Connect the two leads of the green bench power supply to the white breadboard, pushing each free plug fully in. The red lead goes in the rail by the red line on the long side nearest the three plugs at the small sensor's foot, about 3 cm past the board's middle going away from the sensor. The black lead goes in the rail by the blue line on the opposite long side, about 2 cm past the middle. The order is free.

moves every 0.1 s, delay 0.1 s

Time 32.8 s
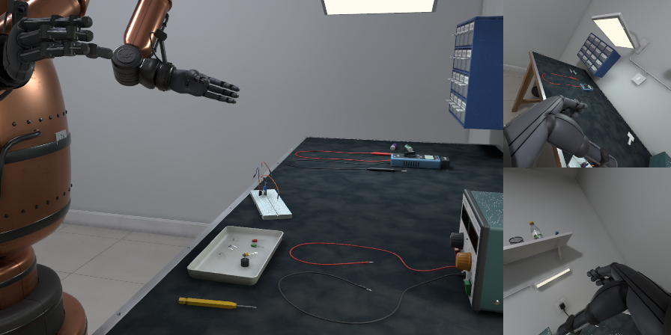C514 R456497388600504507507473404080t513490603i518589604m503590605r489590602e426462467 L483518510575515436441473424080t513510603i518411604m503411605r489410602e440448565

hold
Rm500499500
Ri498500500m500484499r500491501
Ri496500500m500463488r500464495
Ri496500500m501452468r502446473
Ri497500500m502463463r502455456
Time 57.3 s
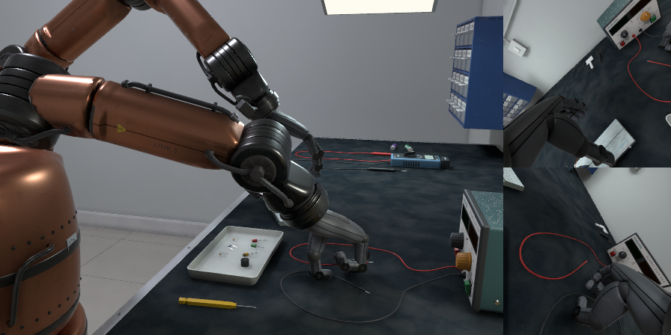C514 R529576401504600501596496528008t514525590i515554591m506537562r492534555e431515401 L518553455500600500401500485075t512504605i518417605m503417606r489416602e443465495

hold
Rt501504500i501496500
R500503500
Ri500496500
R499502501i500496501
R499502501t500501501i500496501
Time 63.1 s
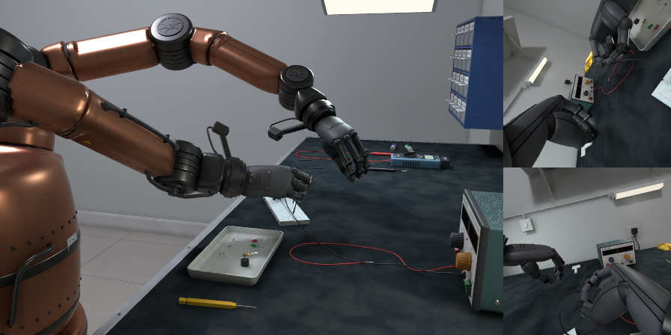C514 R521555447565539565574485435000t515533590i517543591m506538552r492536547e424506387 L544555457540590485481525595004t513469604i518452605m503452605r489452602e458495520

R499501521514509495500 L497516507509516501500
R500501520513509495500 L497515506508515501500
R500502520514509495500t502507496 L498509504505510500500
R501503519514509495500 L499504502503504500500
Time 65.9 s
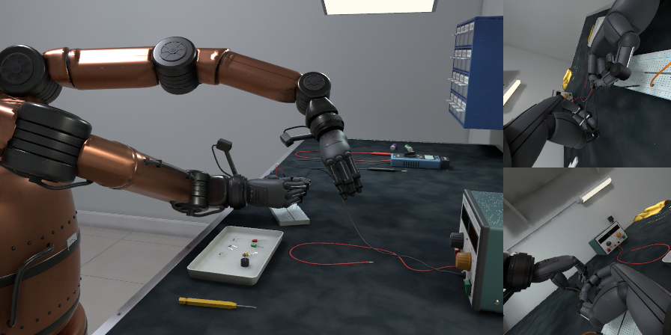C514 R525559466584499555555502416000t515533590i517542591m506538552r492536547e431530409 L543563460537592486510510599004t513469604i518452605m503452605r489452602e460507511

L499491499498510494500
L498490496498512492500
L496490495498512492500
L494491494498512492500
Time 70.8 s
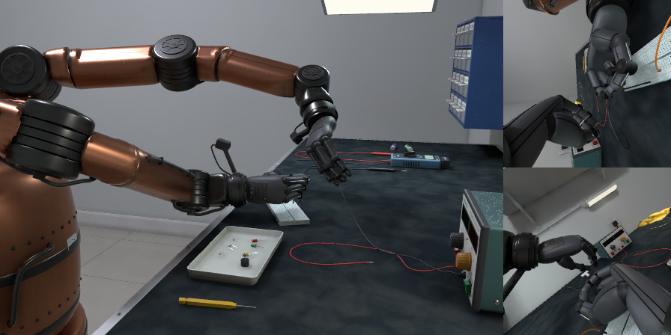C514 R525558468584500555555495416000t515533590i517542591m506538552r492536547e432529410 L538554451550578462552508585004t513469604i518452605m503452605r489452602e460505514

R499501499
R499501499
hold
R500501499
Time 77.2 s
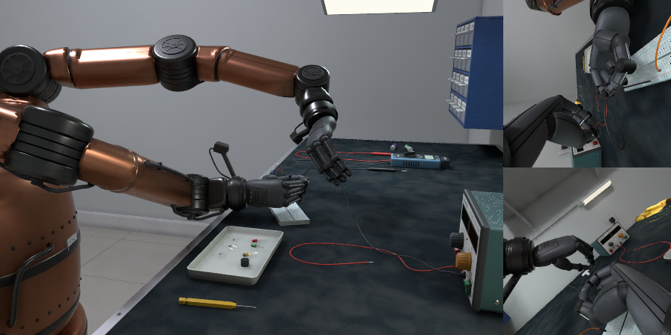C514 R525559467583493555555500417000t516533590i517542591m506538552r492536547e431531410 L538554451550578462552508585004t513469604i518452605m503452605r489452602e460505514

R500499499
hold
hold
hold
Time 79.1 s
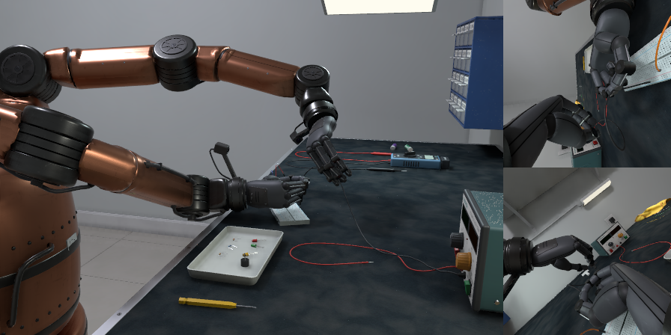C514 R525559467583493555555500417000t516533590i517542591m506538552r492536547e431531410 L538554451550578462552508585004t513469604i518452605m503452605r489452602e460505514

R500500500
hold
R499501500
hold
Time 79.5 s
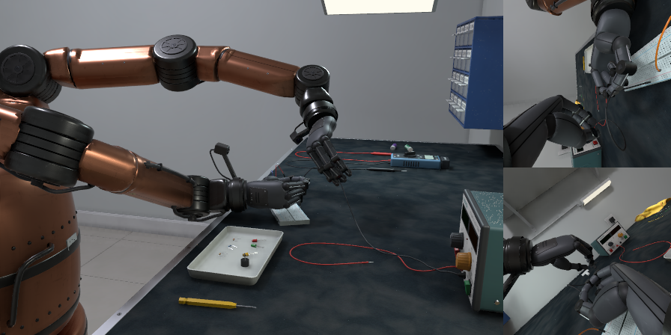C514 R525559467583493555555500417000t516533590i517542591m506538552r492536547e431531410 L538554451550578462552508585004t513469604i518452605m503452605r489452602e460505514

hold
R500501500
hold
hold
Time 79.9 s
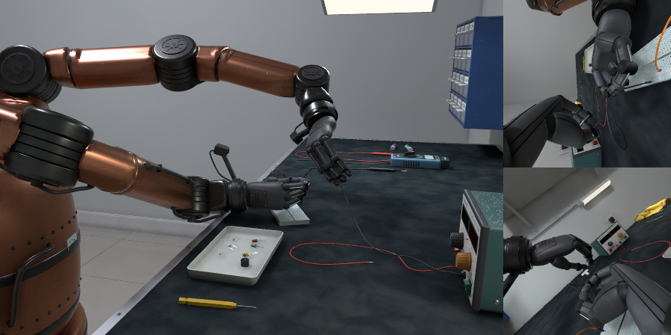C514 R525560467583493555555500417000t516533590i517542591m506538552r492536547e431532410 L538554451550578462552508585004t513469604i518452605m503452605r489452602e460505514

hold
hold
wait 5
R500501500
hold
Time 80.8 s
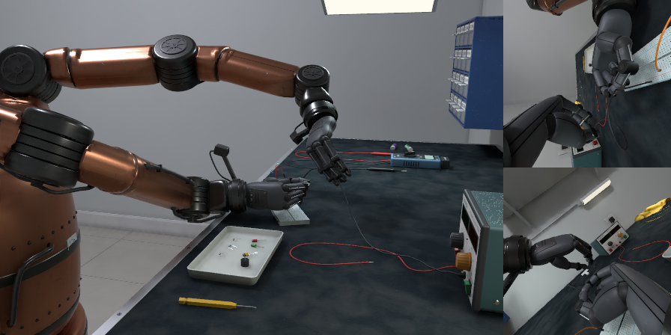C514 R525560467583493555555500417000t516533590i517542591m506538552r492536547e431532410 L538554452550578462552508585004t513469604i518452605m503452605r489452602e460505514

R499501500500500501500
R499501500
R500501500499500501500
R500501500499500501500
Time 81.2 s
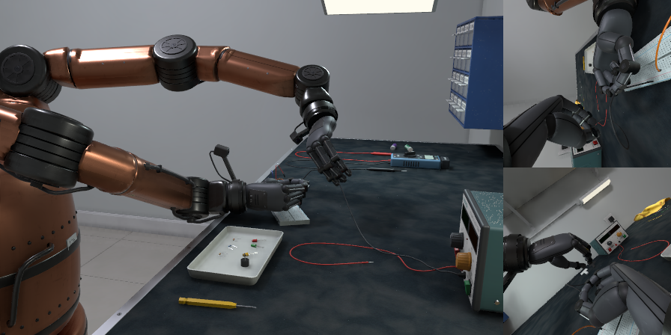C514 R525560467583494555555500417000t516533590i517542591m506538552r492536547e431532410 L538554451550578462552508585004t513469604i518452605m503452605r489452602e460505514

R499500500499500501500
R499500500
R500501500499500501500
hold
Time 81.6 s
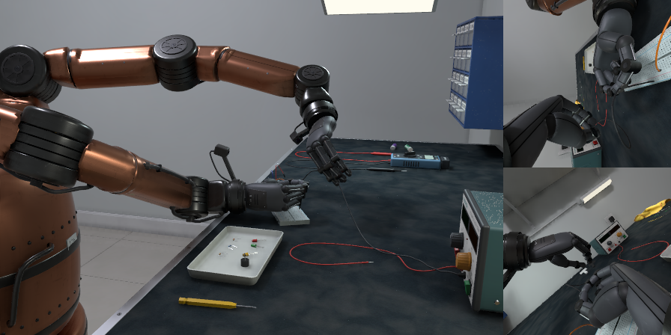C514 R525561467583496555555500417000t516533590i517542591m506538552r492536547e431531410 L538554451550578462552508585004t513469604i518452605m503452605r489452602e460505514

R499502500499500501500
R500500500500500500500
hold
hold
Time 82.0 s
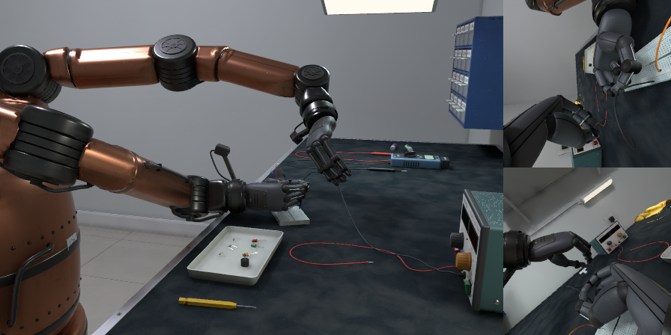C514 R525561467583497555555500417000t516533590i517542591m506538552r492536547e431531410 L538554451550578462552508585004t513469604i518452605m503452605r489452602e460505514

hold
hold
hold
Rt501506497
R499499500500500501500t500502499i500497498
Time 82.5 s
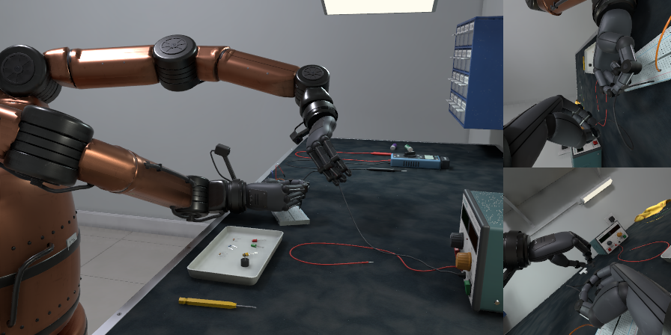C514 R525561467583497555555500417000t516533590i517542591m506538552r492536547e431531410 L538554452550578462552508585004t513469604i518452605m503452605r489452602e460505514

Rt500499500i500501500
Rt500497500i500503500
Rt500495500i500505500
Rt500492501i499511501m500499504r500499503
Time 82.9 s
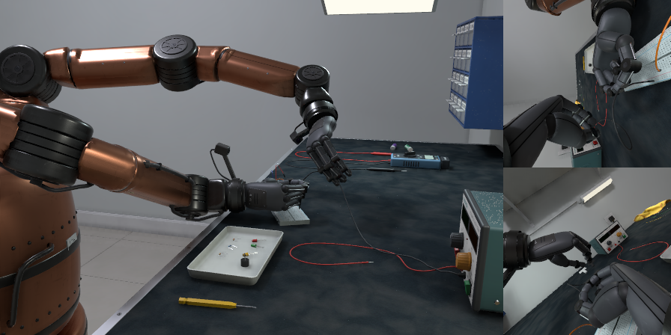C514 R525561467583498555555500417000t516532590i517543591m506538552r492536547e431531410 L538554451550578462552508585004t513469604i518452605m503452605r489452602e460505514

Rt499494500m500498506r500498505
R500500500i498507500m500499507r500498506
Rm499500506r500499505
hold
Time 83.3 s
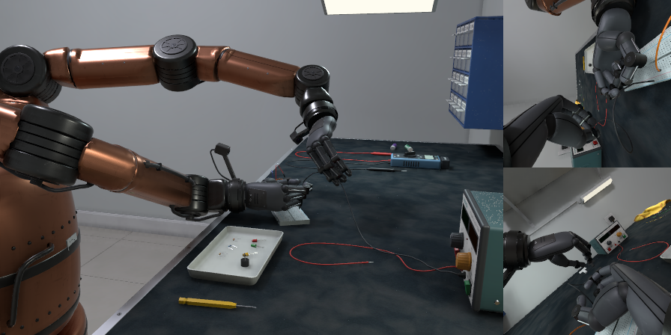C514 R525561467583498555555500417007t515525590i516554592m506536558r492534551e431531410 L538554452550578462552508585004t513469604i518452605m503452605r489452602e460505514

R500499500r500500502
Rm500500501
Rm500500501r500500501
R498499499499500501500
R495498497
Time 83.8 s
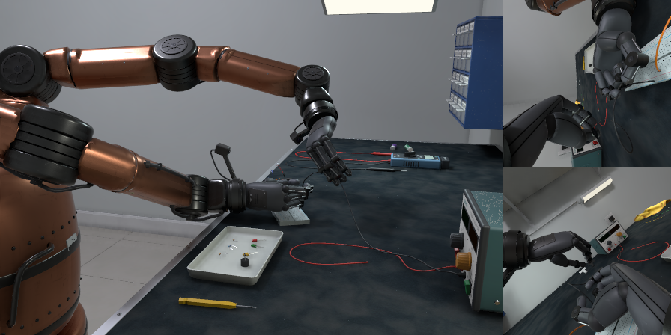C514 R525561467583498555555500417008t515525590i514555592m505537562r492534555e431530409 L538554452550578462552508585004t513469604i518452605m503452605r489452602e460505514

R492497494498501503500
R490496494497500504500
R489494493496500507500
R487495491494500510500
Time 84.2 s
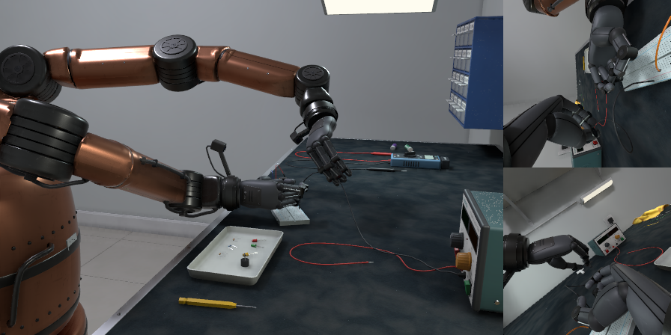C514 R522560465583503555555500417008t515525590i514555592m505537562r492534555e431528406 L538554452550578462552508585004t513469604i518452605m503452605r489452602e460505514

R487493491493500511500
R487493491492500512500
R487493492492500512500
R487493492493500511500
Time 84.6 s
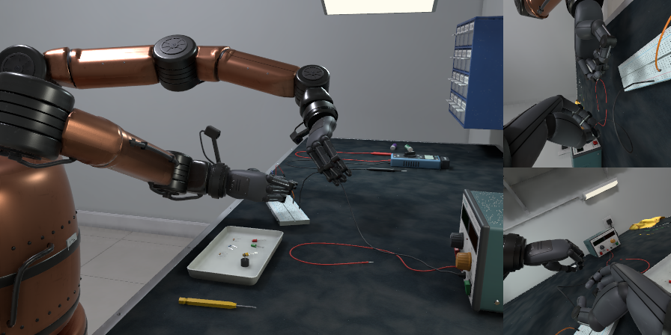C514 R515558461581525553555500417008t515525590i514555592m505537562r492534555e429515398 L538554451550578462552508585004t513469604i518452605m503452605r489452602e460506514

R488492492493501511500
R489491492492501512500
R489490493492500512500
R489490493493500512500
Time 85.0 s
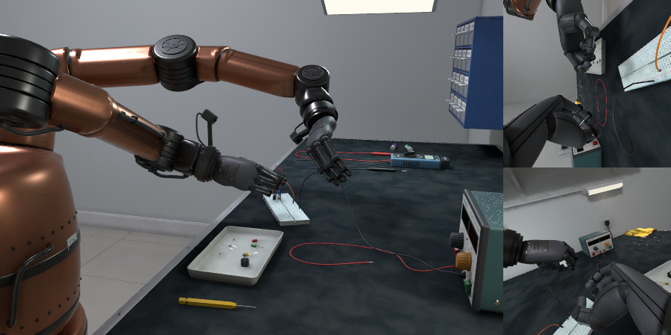C514 R511556457576542550555500416008t515525590i514555592m505537562r492534555e428507395 L538554451550578462552508585004t513469604i518452605m503452605r489452602e460506514

R492492496496500508500
hold
hold
hold
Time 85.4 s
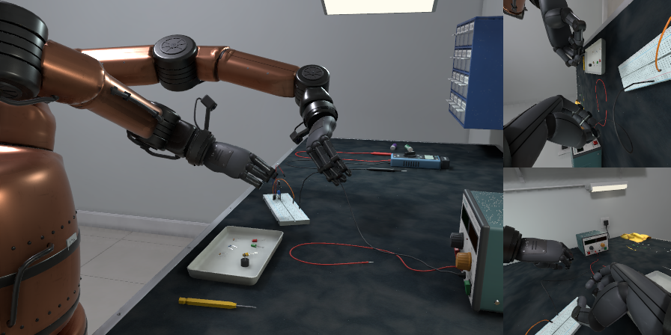C514 R507553455571553547555500416008t515525590i514555592m505537562r492534555e427500394 L538554452550578462552508585004t513469604i518452605m503452605r489452602e460505514

R499494497495496501500
R498488494489490502500
R499484489484485502500
R501483485480482503500e485471488
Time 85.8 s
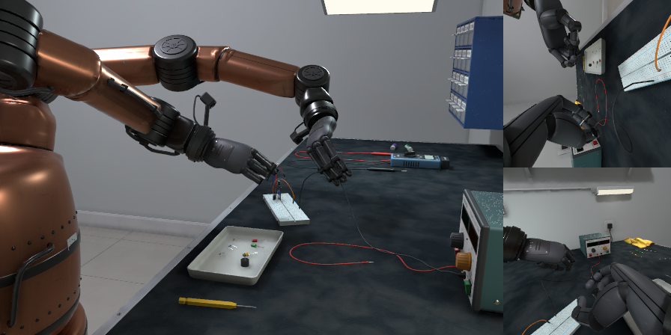C514 R507551454567558547561495421008t515525590i514555592m505537562r492534555e425495393 L538554452550578462552508585004t513469604i518452605m503452605r489452602e460505514

R504485481479481503500
R507488477479481503500
R510492473479481503500
R512495471479481503500
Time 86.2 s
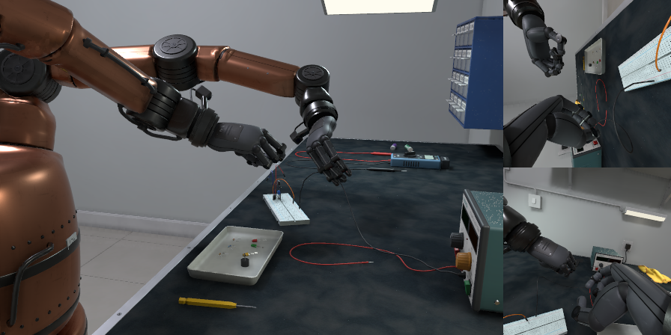C514 R508545446551574543580476445008t515525590i514555592m505537562r492534555e419483388 L538554451550578462552508585004t513469604i518452605m503452605r489452602e460505514

R514499470478481504500
R516502470478480504500
R517505470479480503500
R516507470479481503500
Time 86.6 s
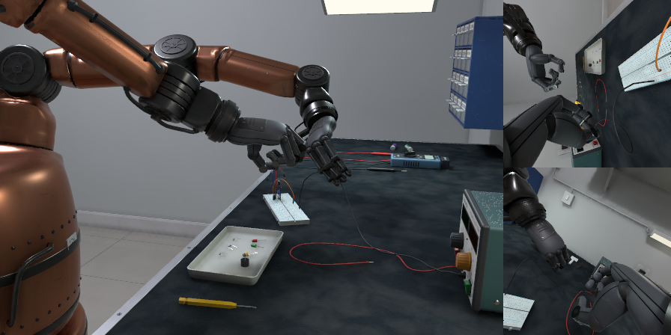C514 R514546433536588529593468481008t515525590i514555592m505537562r492534555e416475390 L538554452550578462552508585004t513469604i518452605m503452605r489452602e460505514

R516509472478481503500
R516511474478481503500
R515514476479481503500
R513516478479481503500
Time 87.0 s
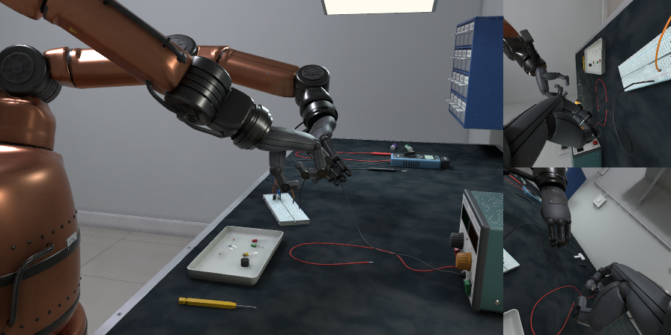C514 R521550419527596508594472519008t515525590i514555592m505537562r492534555e420474399 L538554452550578462552508585004t513469604i518452605m503452605r489452602e460505514

R511518482478481503500
R509518487479481503500
R506516492482484503500
R503513495486488502500
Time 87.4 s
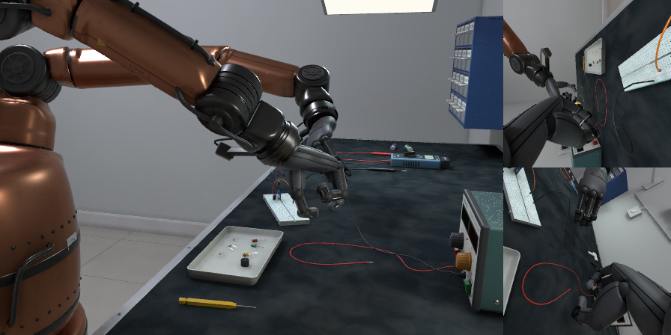C514 R526559410524596482583489555008t515525590i514555592m505537562r492534555e428485406 L538554452550578462552508585004t513469604i518452605m503452605r489452602e460505514

R501510498489491501500
R500507500493494501500
R500503500496497501500
R500501500
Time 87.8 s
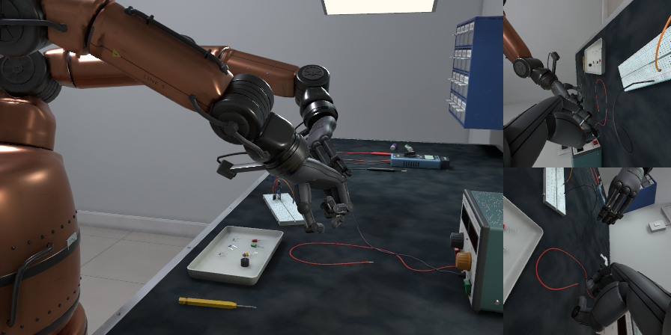C514 R527563409525593473576499565008t515525590i514555592m505537562r492534555e429487407 L538554451550578462552508585004t513469604i518452605m503452605r489452602e460505514

hold
hold
R497504501503500502500t500498500i500501500
R494508501507500504500
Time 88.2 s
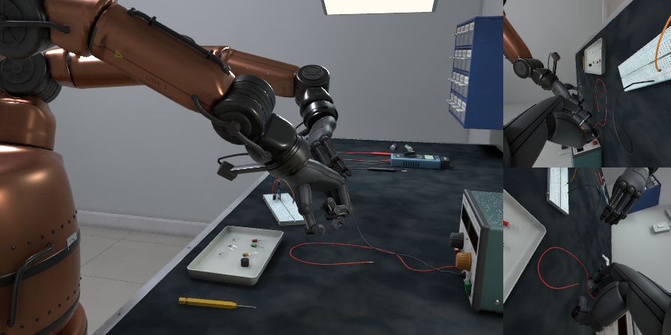C514 R527563409525593471575500566008t515525590i514555592m505537562r492534555e429488408 L538554451550578462552508585004t513469604i518452605m503452605r489452602e460505514

R492512501510499506500i500501500
R491515501512499508500
R492516501513499510500
R494514501513499510500
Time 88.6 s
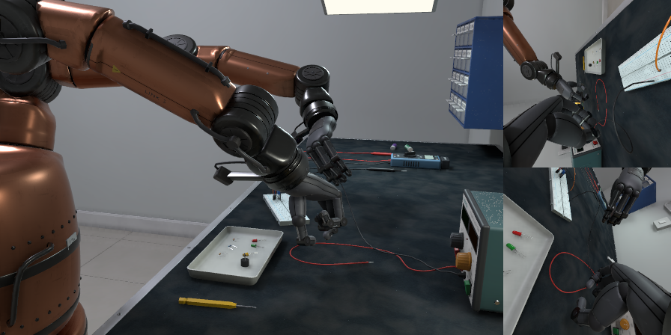C514 R524568410516597485575498567011t514523590i515556592m505537562r492534555e430493404 L538554451550578462552508585004t513469604i518452605m503452605r489452602e460505514

R496512500511499508500
R497509500508499506500
R498508500505500503500
R499507501502500501500
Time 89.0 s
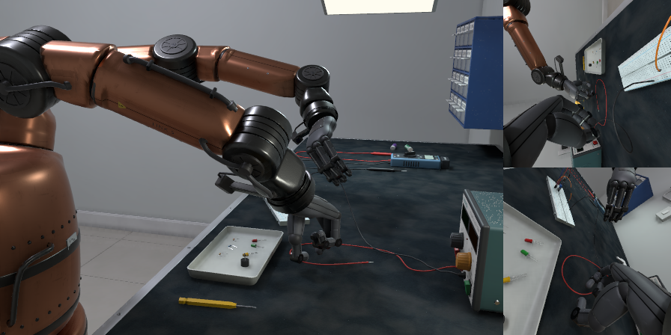C514 R522574410504600501574497567011t515523590i515556592m505537562r492534555e432507404 L538554451550578462552508585004t513469604i518452605m503452605r489452602e460505514

hold
hold
hold
R500501500
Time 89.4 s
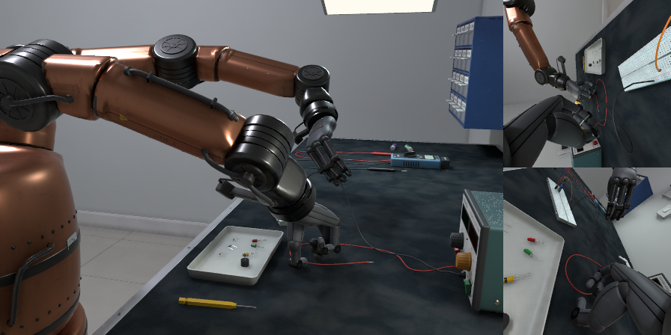C514 R521576411503600503574496567011t515523590i515556592m505537562r492534555e432510404 L538554451550578462552508585004t513469604i518452605m503452605r489452602e460505514

R500502500
R499502500
R499501500
R500501500
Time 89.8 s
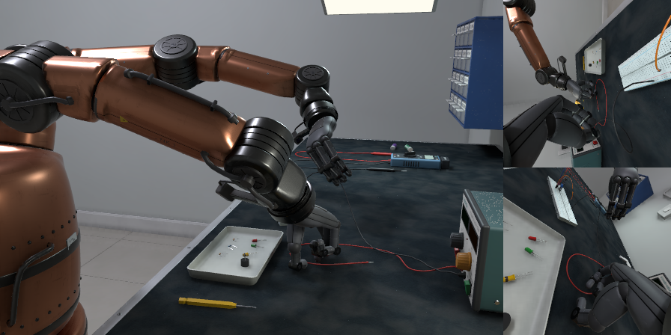C514 R521576411503600503574496567011t515523590i515556592m505537562r492534555e432510404 L538554451550578462552508585004t513469604i518452605m503452605r489452602e460505514

R500502500
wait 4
Rt500505500i500495500
hold
hold
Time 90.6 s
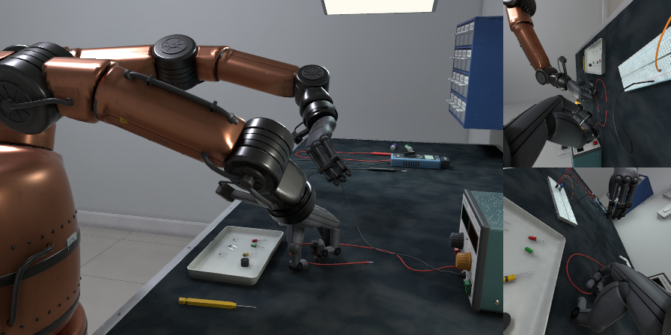C514 R521576411503600503574496567007t515526590i515553591m505537562r492534555e432511404 L538554452550578462552508585004t513469604i518452605m503452605r489452602e460505514

R499502500i500495500
hold
Rt500496501i501496501
Ri501496501
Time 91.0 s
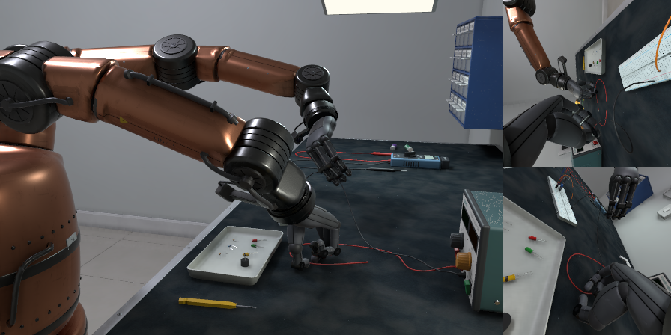C514 R521576411503600503574496567002t514528590i515549591m505537562r492534555e432510404 L538554452550578462552508585004t513469604i518452605m503452605r489452602e460505514

Ri500496501
R499503500i500495500
Rt500501500i500499500
R499503499t501504499i501497498m500500499r500500499
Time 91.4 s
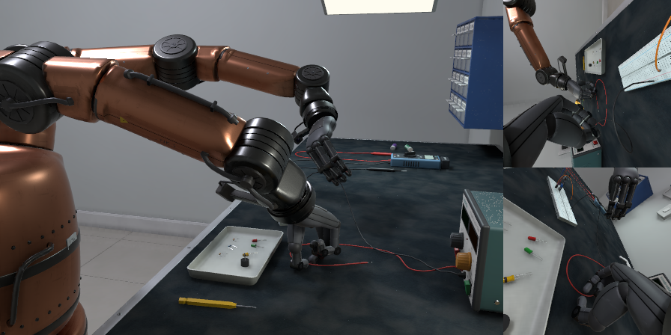C514 R521576411503600503574496567003t514525590i516544591m505537562r492534555e432510404 L538554452550578462552508585004t513469604i518452605m503452605r489452602e460505514

Rt501508498i501495497m500500497r500500497
Rt501508497i501494496
Rt501507498i501494498m500500497
Rm500500497r500500498
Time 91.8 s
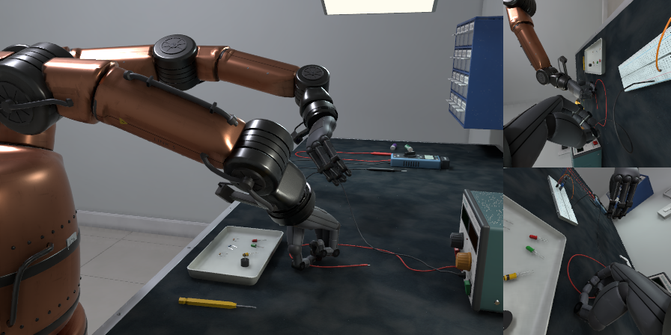C514 R521577410503600503574496567000t515530588i517540588m505537559r492534553e432511404 L538554451550578462552508585004t513469604i518452605m503452605r489452602e460505514

Rt500506498r500500498
Rt500508498i500495498m500500497r500500498
Rr500500498
Rm500500498r500500498
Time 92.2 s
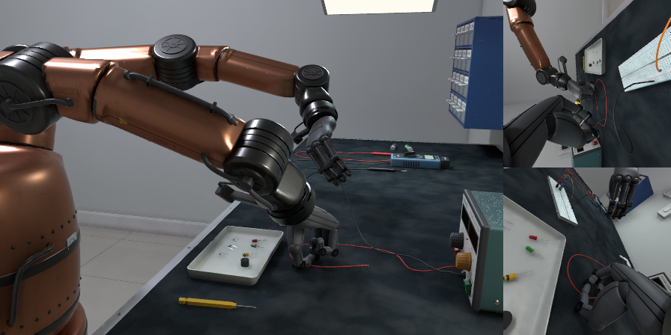C514 R521577410503600503574496567000t515531589i517539589m505537556r492534551e432511404 L538554451550578462552508585004t513469604i518452605m503452605r489452602e460505514

Rt501508497i501494497m500500498r500500498
Rr500501498
R500499500m500501498
R500498500
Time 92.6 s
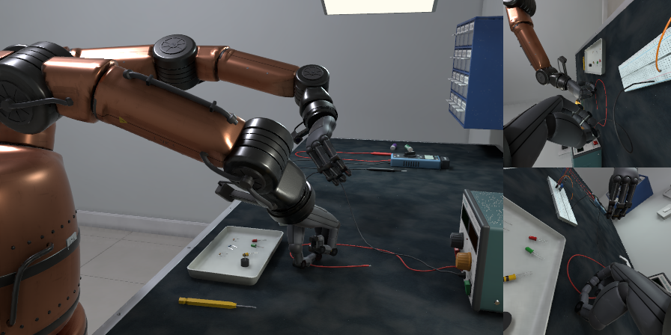C514 R521576411503600503574496567000t515531589i517540590m505537554r492535548e432510404 L538554452550578462552508585004t513469604i518452605m503452605r489452602e460505514

R500498500t501507497i501496497r500501499
Rt501508497i501495497
Ri501495496
hold
Rt501508496i501494496
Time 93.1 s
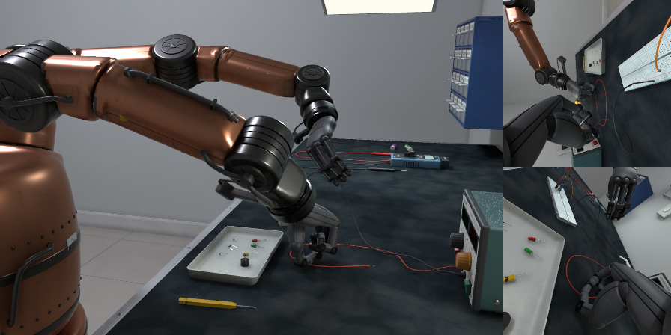C514 R521576410503600503574496567000t515533590i517541591m505538553r492536547e432510404 L538554451550578462552508585004t513469604i518452605m503452605r489452602e460505514

Rt501507496i501495496
R498499500t501503498i500500498m500499503r500499502
R496500501t500496500i499508500m500500504r500498505
R496499501501500499500t500492501i498512501m500499508r500497506
R497499501r500498506
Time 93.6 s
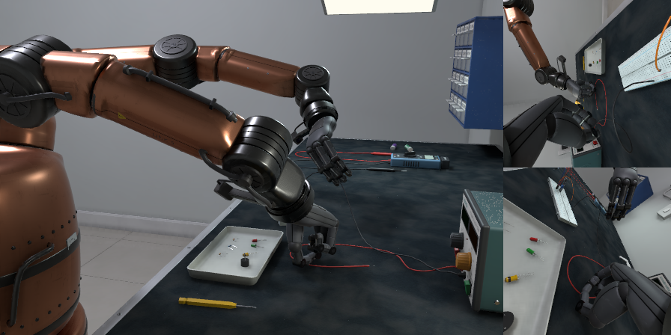C514 R520576411503600503574496567000t515532590i516545590m505537556r492534550e431507402 L538554451550578462552508585004t513469604i518452605m503452605r489452602e460505514

Rt500495501r500500504
Rm500500502
Rm500500502
hold
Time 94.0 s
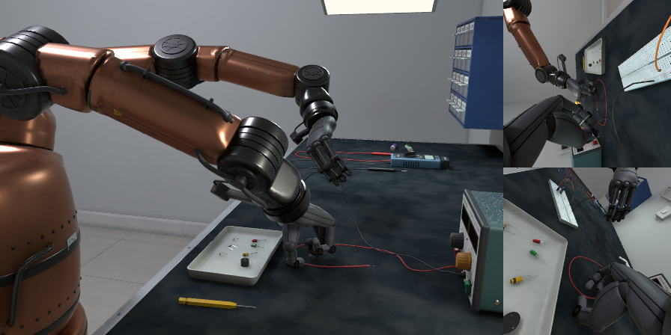C514 R520576411504600503574495567007t514525591i515553592m505536562r492534555e431506402 L538554451550578462552508585004t513469604i518452605m503452605r489452602e460505514

hold
R500500500t500501500
R500501500
R500503500
hold
R499503500
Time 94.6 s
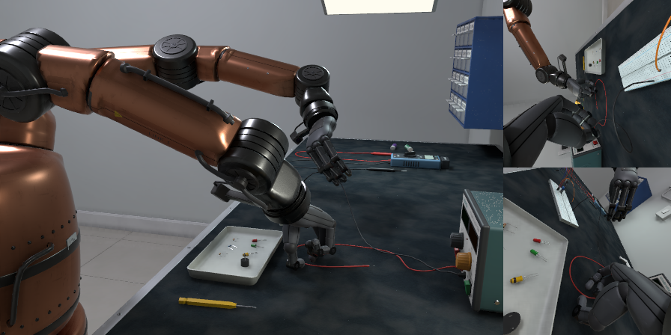C514 R520576411504600503574495567006t515526590i515553592m505536562r492534555e431507402 L538554452550578462552508585004t513469604i518452605m503452605r489452602e460505514

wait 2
Ri500499500
R500503500t500502499i500497499m500500499r500500499
Rt501504498i501494498m500500497r500500497
Ri501495498
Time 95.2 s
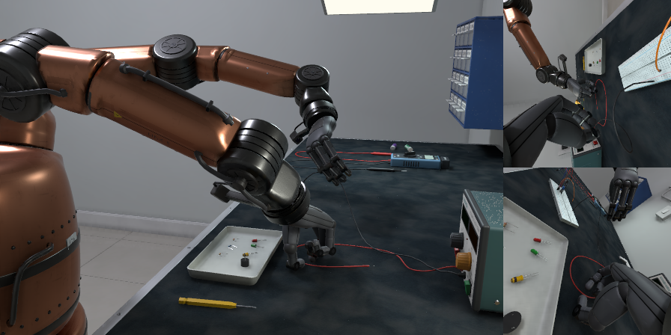C514 R520576411504600503574495567005t515527590i515553591m505536562r492534555e431507402 L538554452550578462552508585004t513469604i518452605m503452605r489452602e460505514

Rm500500497
Rt500500501i500501501m500500497r500500498
Rt500501501i500499501r500500498
R499502500t500504499i500496499m500500497r500500498
